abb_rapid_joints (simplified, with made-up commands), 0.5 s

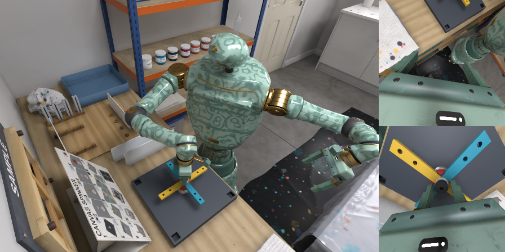R joints 87 17 -79 97 121 -123 6, 465 -33 113, 0 0 -100, 91 42 0, 42. L joints -24 80 60 110 163 -122 -9, 361 411 274, 15 -54 -83, -96 -27 1, 110. Torso joints 287. Base. Camera 977 171 934, -68 -26 -68, -39 92 4
T_ROB_R: MoveAbsJ [86.7,17.1,-78.9,97.4,121.3,-122.8,5.6], v10, fine, tool0;
T_ROB_R: g_MoveTo 41.8;
T_ROB_L: MoveAbsJ [-24.4,80.0,60.5,110.4,163.1,-121.8,-9.5], v10, fine, tool0;
T_ROB_L: g_MoveTo 110.0;
Set_torso [287.2];
Set_base [0.0,0.0,0.0];

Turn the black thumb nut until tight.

T_ROB_R: MoveAbsJ [78.9,15.1,-69.3,97.5,122.8,-136.3,-48.0], v80, fine, tool0;
T_ROB_L: MoveAbsJ [-24.4,80.0,60.3,110.4,163.0,-121.7,-9.6], v10, fine, tool0;
